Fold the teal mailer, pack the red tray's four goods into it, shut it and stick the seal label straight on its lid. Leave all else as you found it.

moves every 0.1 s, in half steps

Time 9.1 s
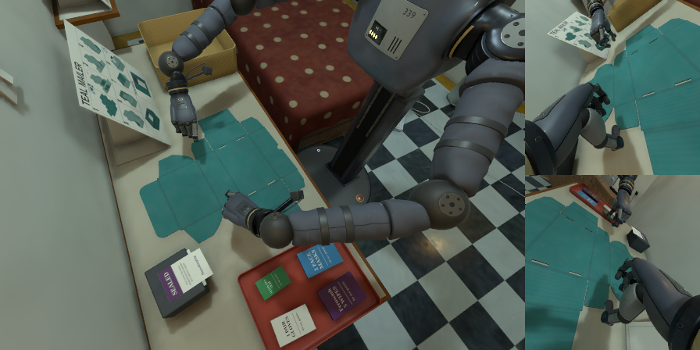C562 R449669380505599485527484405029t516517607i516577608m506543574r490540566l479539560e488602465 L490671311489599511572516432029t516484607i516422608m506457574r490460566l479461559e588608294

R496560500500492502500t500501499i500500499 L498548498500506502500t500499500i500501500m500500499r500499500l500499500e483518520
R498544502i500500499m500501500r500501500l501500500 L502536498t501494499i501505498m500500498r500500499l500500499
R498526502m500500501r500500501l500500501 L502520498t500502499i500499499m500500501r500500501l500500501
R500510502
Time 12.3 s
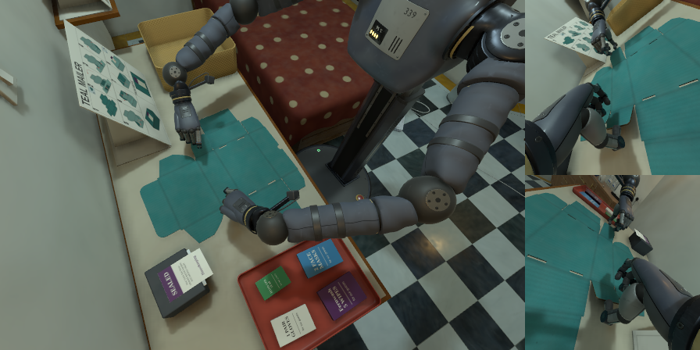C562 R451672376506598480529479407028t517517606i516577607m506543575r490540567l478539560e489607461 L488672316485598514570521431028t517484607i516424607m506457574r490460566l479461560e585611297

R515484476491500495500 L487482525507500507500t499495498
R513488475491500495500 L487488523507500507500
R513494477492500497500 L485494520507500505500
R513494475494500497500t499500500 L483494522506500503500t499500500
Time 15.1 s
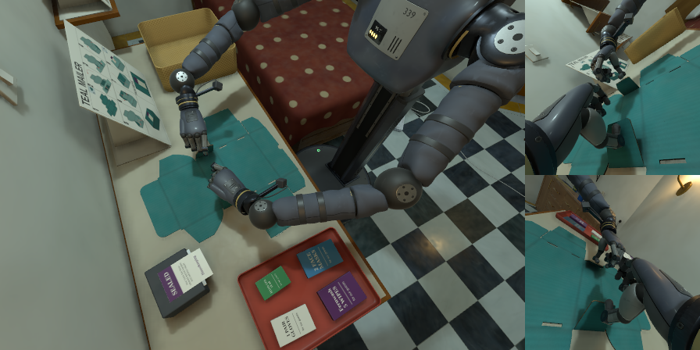C562 R460661362510592463526461411028t517517606i516577607m506543575r490540567l478539560e491611460 L475669336463586536561551440027t518482606i516424607m506457574r490460566l479461560e581623309

R527462572522530505500 L515456478486500484500t499502501i500498500
R543482574512538501500 L515460478486500486500
R550488569506540499500 L517464480486500486500
R555492561504538499500 L520470482486502486500t498504504i499496505
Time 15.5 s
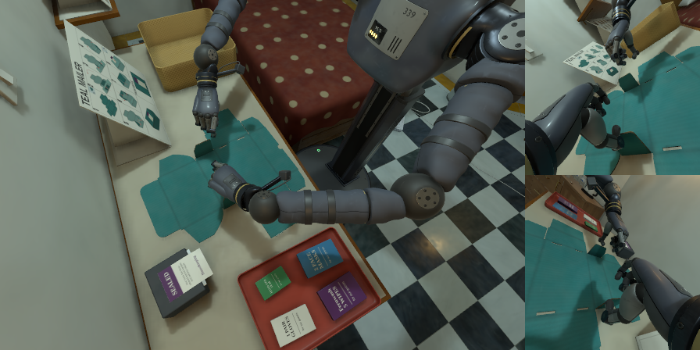C562 R469658378500595470500470405028t516517606i516577607m506543575r490540567l478539560e491599484 L479661332473593526566538435030t516484607i516422608m506457574r490460566l479461560e583613300

R549494546502530498500 L521478493488502486500t498508511i499493513
R540496535500524498500 L520486504489502489500t499509512
R532498532502522498500 L517490510489502491500i500495507
R530496532502522498500 L517490512489502491500t499502503
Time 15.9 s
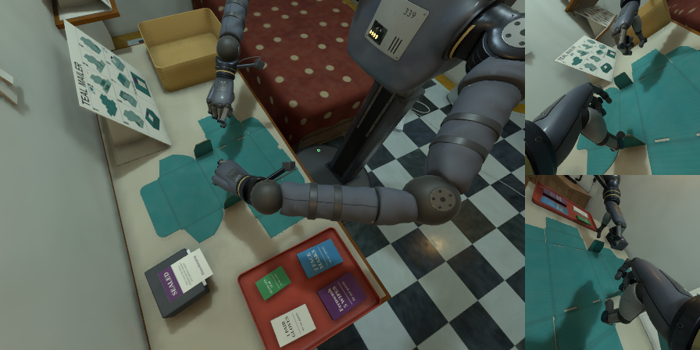C562 R477657386495596472483471406028t516517606i516577607m506543575r490540567l478539560e494592495 L483658332481596519568527431044t515494620i515413621m506457574r490460566l479461560e584607296

R537500527504524499500e535540539 L521488513489504489500t500502503i500494505
R553506515504532499500e537562525 L526490517488504486500t501509505i500493505
R562512502506538499500e533570508 L527490524486504486500t500508503i500492503e496462487
R570514487506542499500e528582483 L531496526484504486500t502504502i500497501e491462489
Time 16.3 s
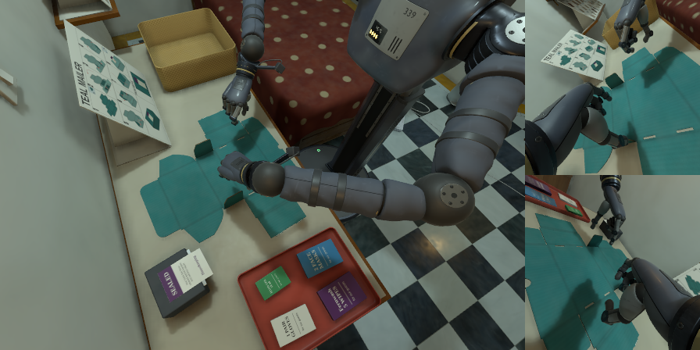C562 R488658388490597477460475412028t516517606i516577607m506543575r490540567l478539560e502603501 L489656336491599509568513428056t515501624i515404625m506457574r490460566l479461560e583600293

R582520470506544497500 L533506526482506484500t501509499i500491499e488468497
R590526457505546495500 L529524524486504484500t499505500i500496500e486484502
R593526451507548495500 L514538514491502491500t499509498i501493498
R595528449509548495500 L503546504497502496500
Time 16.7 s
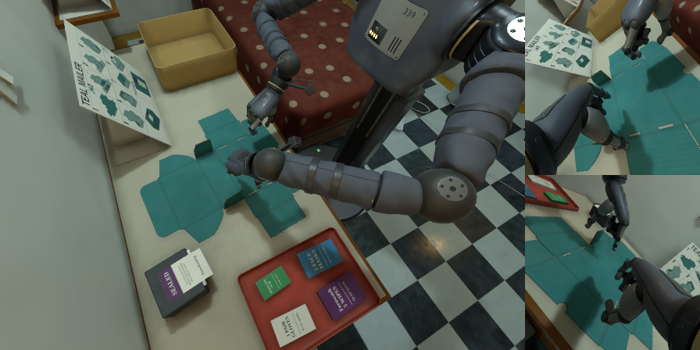C562 R505663382488598483435479427028t516517606i516577607m506543575r490540567l478539560e507625487 L494661340499600500567501425065t515508624i515398625m506457574r490460566l479461560e581597293

R595530449508546497500 L500544500i500496499
R584540454506538497500 L500536498500500500500t500502500
R563548460504524499500 L498530498
R540552469504512499500e534528450 L498526500
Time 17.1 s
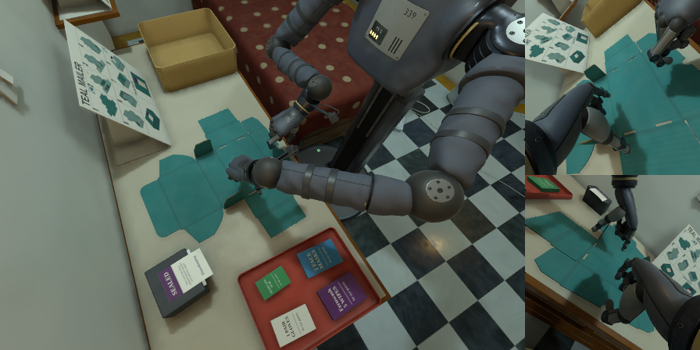C562 R523672371487599491416484448028t516517606i516577607m506543575r490540567l478539560e520643465 L494670339500600500566500425072t515513623i515394624m506457574r490460566l479461560e580601296

R521546478 L498520502
R508532487 L498514500
R503514494
R502502498 L500502500
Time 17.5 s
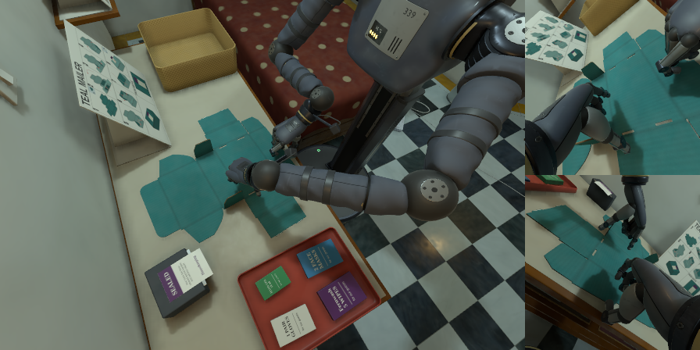C562 R524678369487599492416485448028t516517606i516577607m506543575r490540567l478539560e523645462 L493672339500600500566500425072t515512623i515394624m506457574r490460566l479461560e580603297

hold
hold
hold
Li502500500m500499510r500500503
Li504500501m499491530r499500521l502504510
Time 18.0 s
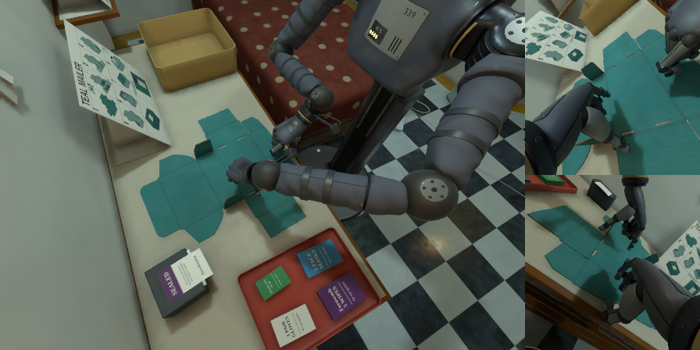C562 R524678369487599492416485448028t516517606i516577607m506543575r490540567l478539560e523645462 L493672339500600500566500425072t515512623i516395624m506457581r490460569l479461560e580603297

Li505500500m498464546r497477548l500493535
Li504500500m498442538r497449551l495462547
Lm499449519r498438531l491434530
Lr500456507l493448509
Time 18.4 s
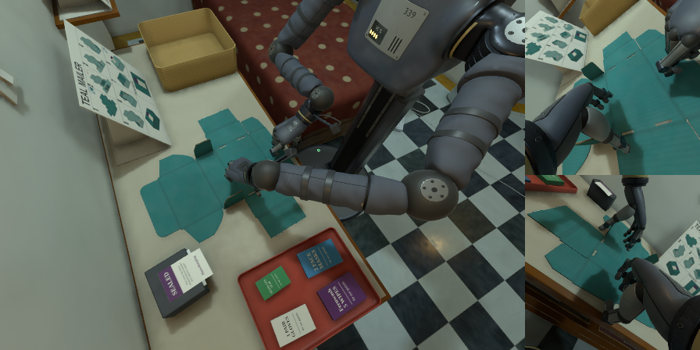C562 R524678369487599492416485448028t516517606i516577607m506543575r490540567l478539560e523645462 L493672339500600500566500425096t515512623i521398625m504404626r487415624l474426610e580603297

Lm500490500r501480498l498473495
Lr500492498l500490495
R500504500 L498506498m500498500
R500510500 L493518495
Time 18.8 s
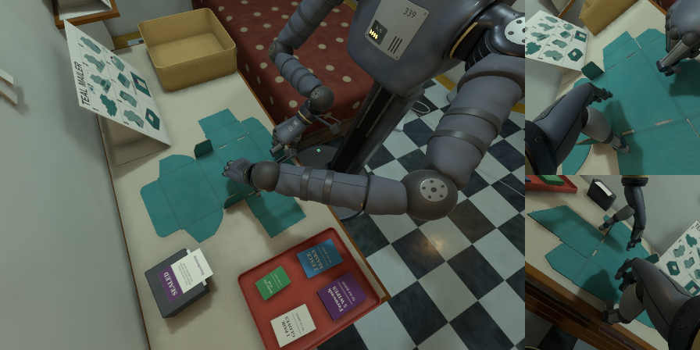C562 R524678369487599492416485448028t516517606i516577607m506543575r490540567l478539560e523645462 L493673339500600500566500425096t515512623i521398625m504394626r487393622l472396602e580603297

R500516500 L489530495
R500518500 L492538497
R502518500 L496542498
R502514500 L498540498
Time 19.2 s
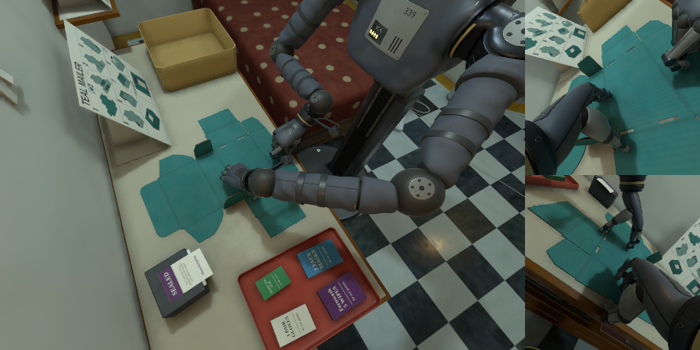C562 R525682369487599492416485448028t516517606i516577607m506543575r490540567l478539560e524645462 L491679338498600501566502425096t515512623i521398626m505395625r487393622l472396602e578607300

R498512500 L504550499
R494512497 L504558499e492516515
R491510495 L506562497i500495498m498497501
R485508492 L511562495i500494498
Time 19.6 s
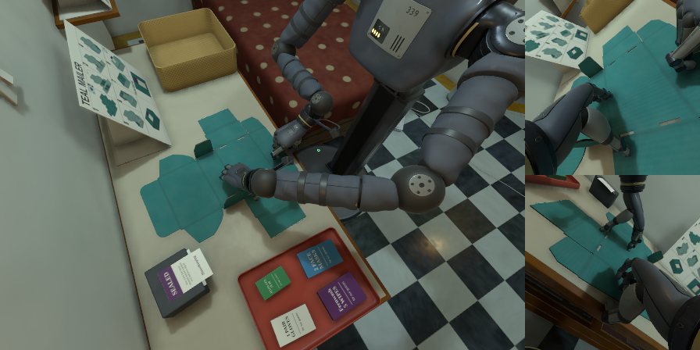C562 R525683369487599492416484448028t516517606i516577607m506543575r490540567l478539560e525646462 L490679339496600502567504426096t515516621i521398626m505398623r487393622l472396602e578608301

R477508487 L515562496t500494502i500493497m498494502
R475508487 L515562496i501493497
R475508487 L517562496t502493503m498493503
R477508489 L518562498t503492503i501496499m499492503
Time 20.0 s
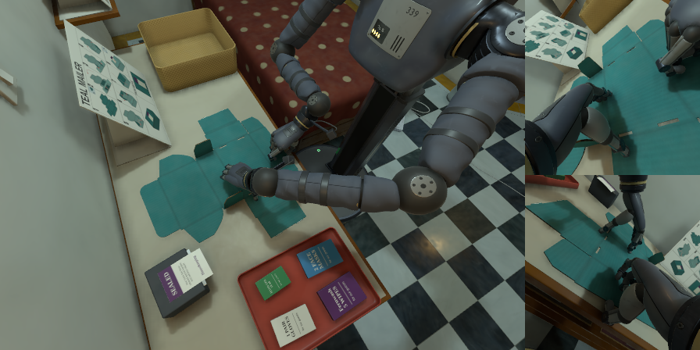C562 R523683368487599492416485448029t516516607i516577607m506543575r490540567l478539560e524645461 L491679339495600501567504426096t512515622i521395624m503396624r487393622l472396602e578608300

R475502489t501500500e491494493 Lt504492503i500498499m499492503
R475494489500502502500e489492493 L512562498t506493503i500499500m501492503
R475486489t501503499 Lt507493503i500501501m501492502
R477478487 L510562499t507493503m501492502
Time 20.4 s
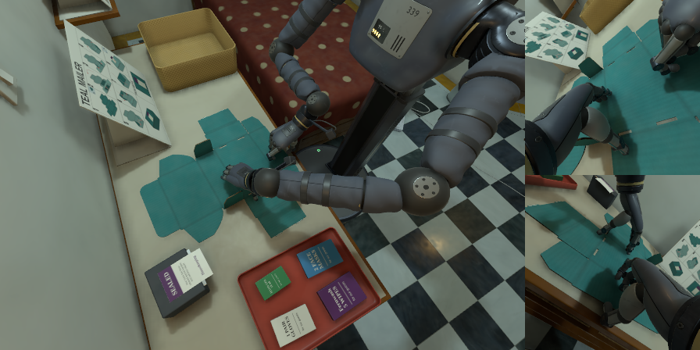C562 R522681367487599492416485448033t517513609i516577607m506543575r490540567l478539560e522644461 L491679339494600501567504426096t512513622i521393624m503395626r487393622l472396602e579608300

R477474487498500502500t500506497 L510562499t507493502m501491501
R477474487496500503500t500507497 L508562499t508493503
R475474487495502505500t500508496 Lm502491500
R474474485495502507500t500509495 L508560501t508493502m501491500
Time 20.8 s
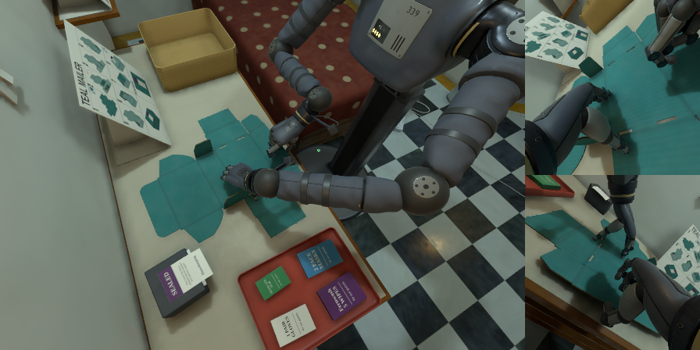C562 R521675367484598490416481448032t516514608i516577607m506543575r490540567l478539560e521644460 L491679338495600501567504426096t513512623i521396625m504394626r487393622l472396602e579608300

R472476484495502507500 L506560501
R468478482495502507500t500508495 L506560501t508494503
R466482482495500507500t500507496 L506560501
R464488481497500506500t501505497 L506558501t508494502
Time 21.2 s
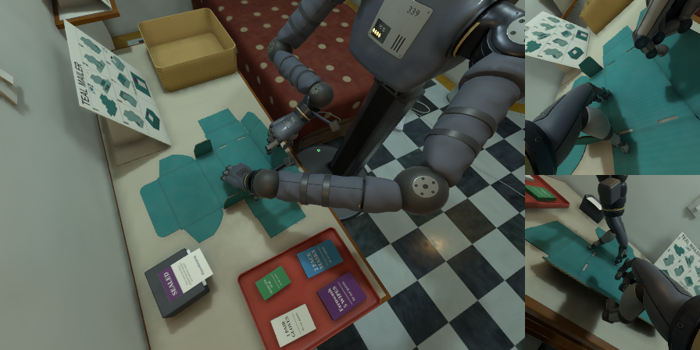C562 R519669365479597487418475449024t515521605i516577607m506543575r490540567l478539560e520643459 L491679338495600501567505426096t515511623i521396625m505394626r487393622l472396602e579608300

R464492483497502506500t501502498 L504558500m499491499
R466494484e485492490 L504556500
R470498484t501498500
R477502489500500500500t501496501
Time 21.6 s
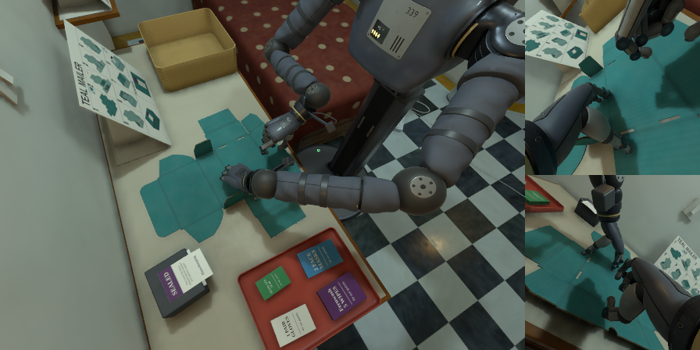C562 R514667362477596486418473450023t516523604i516577607m506543575r490540567l478539560e518642457 L490679338496600501566504425096t517513623i521396625m506393625r487393622l472396602e578608300

Rt500495502 Lm497492500
Lt504492502m496492500
Rt500497501 Lt504492502m496493500
Lt504492503m496495501
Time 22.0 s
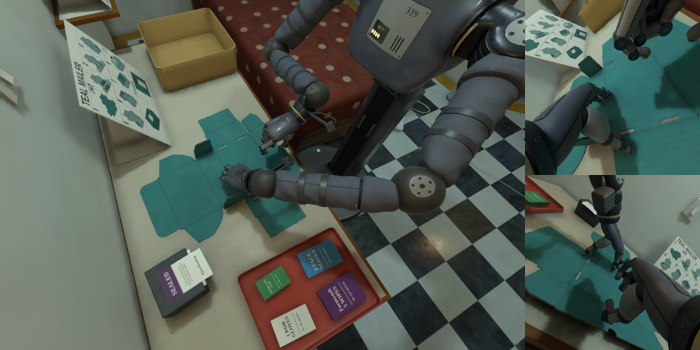C562 R514667363476596486418472450027t516518606i516577607m506543575r490540567l478539560e518642457 L490679338496600501566503425096t517514622i521396625m505390624r487393622l472396602e578608300

Lt503491503m496496501
R488506497
R485508494 Lt503491503m497497501
R485508494 Lt503491503
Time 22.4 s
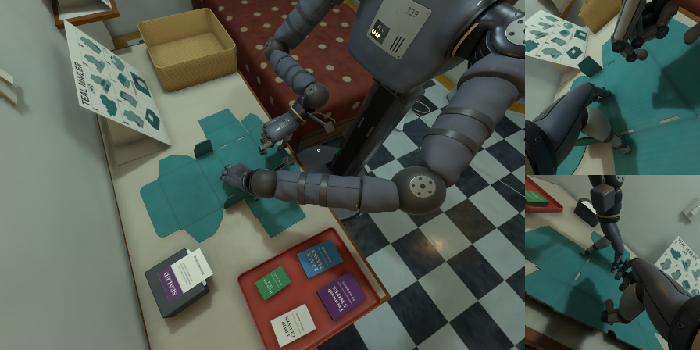C562 R513667362476596486418472450028t516517606i516577607m506543575r490540567l478539560e517642457 L491679338496600501566503425096t516513623i521396625m504391625r487393622l472396602e578608300

Lm497498502
Lt503490503m497499502
R492506497
Lt503490503m497500502
R502506502502500496500 L508548499
R517506510505500493500 L508534499t503489503m498501502
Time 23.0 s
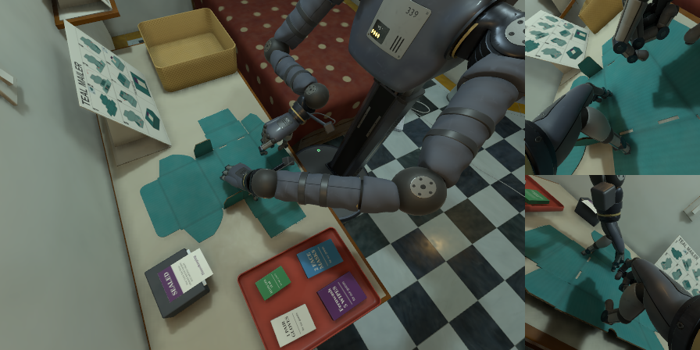C562 R514668363478597487418474449028t516517606i516577607m506543575r490540567l478539560e518642457 L491679338496600501566503425096t515513623i521396625m503390625r487393622l472396602e578608300

R530508518507500489500 L508518499m498502502
R537514525508500485500 L508500501
R535524525508500487500 L507486505m500506501
R526538517e512506514 L505472505t502496501m501507501
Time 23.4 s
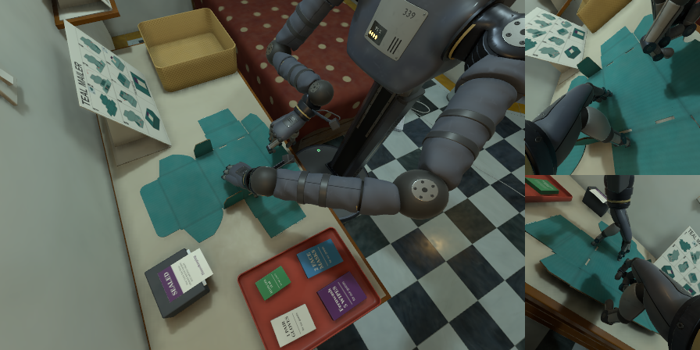C562 R522672368486599492416484448028t516517606i516577607m506543575r490540567l478539560e521644459 L492677339500600500566501425094t518503625i521396625m502393626r487393622l472396602e579606299

R519542510e510504513 L504468502t499504499m502502499
R511538507e509504511 L502474500t497508498
R506530503e507502509 L500492500t497508498
R500522500 L493516495
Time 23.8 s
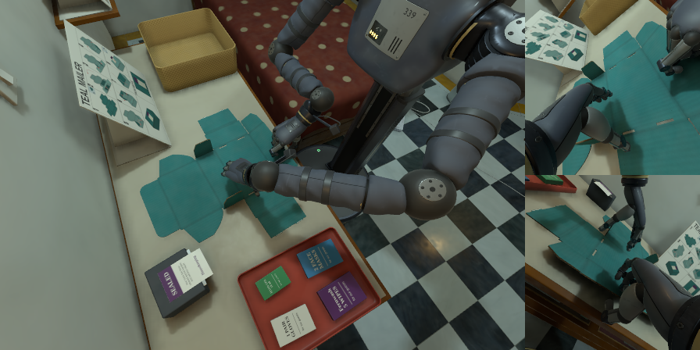C562 R524679369486599492416484448028t516517606i516577607m506543575r490540567l478539560e523645461 L492673339500600500566500425096t516511624i521396625m503394626r487393622l472396602e579603297

R496518498 L491532495
R496518500 L494540497m501500500
R498518500 L498540498
R498518500 L500542500
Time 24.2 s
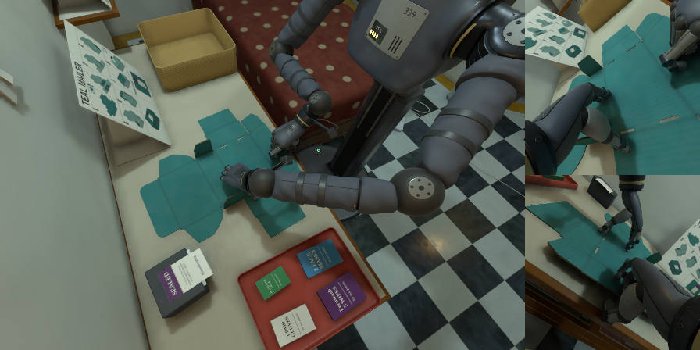C562 R523682369486599492416484448028t516517606i516577607m506543575r490540567l478539560e523645462 L491679338498600501567502425096t515512623i521396625m505395625r487393622l472396602e578607300

R498516498i500500501 L504550500e494518515
R496514498500500498500 L506558499m499498501
R491512495 L506562497m499496502
R485512492 L511562495m498494502
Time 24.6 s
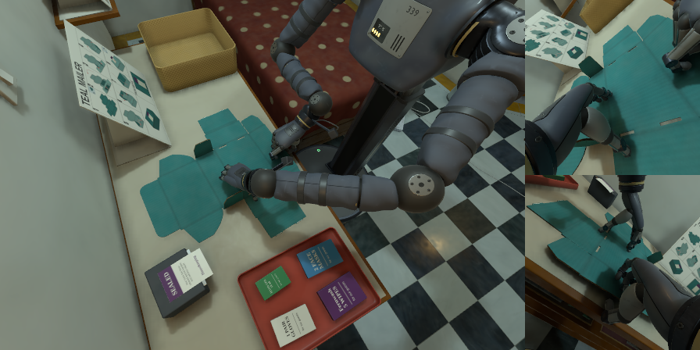C562 R524683369486599491416484448028t516518606i516577607m506543575r490540567l478539560e524645462 L490679339496600501567504426096t515516621i521396625m505398624r487393622l472396602e578608301

R481512490t500499500i500499501 Lt501494502
R477512489 L513562496m498492502
R479510489 Lt502493502i500498499
R481508492 L513562496t502492503m498490503
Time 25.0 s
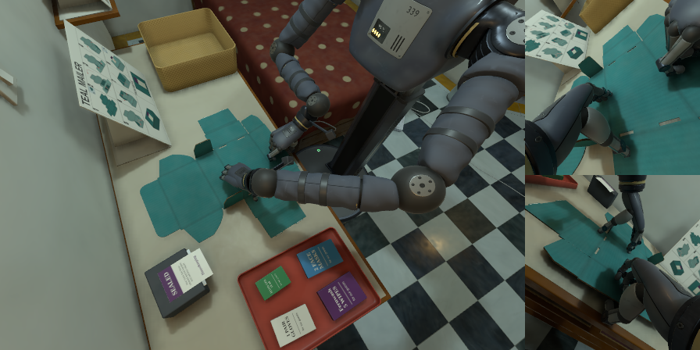C562 R522683367487599492416484448028t516517606i516576608m506543575r490540567l478539560e523645461 L490679339496600501567504426096t514516621i521396625m504398624r487393622l472396602e578608301

R483502492i500501500 L514562498t503491503
R485496494 Lt503491504i500496499m498489503
R490494497 Lt504491503i500497499m498489502
R500498502 L512564499t504491503m499488501
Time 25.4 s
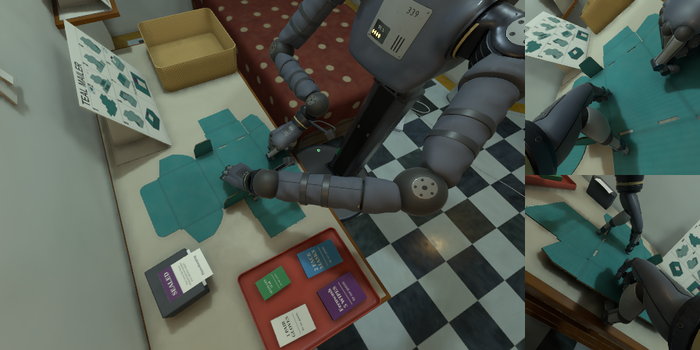C562 R521681367486599492416484448028t516517606i516577608m506543575r490540567l478539560e523645461 L491679338495600502567505426096t513514622i521394624m504396626r487393622l472396602e579608300

R505504505
R505508507 Lt505491503m499488500
R501512504 Lm499488499
R498518502
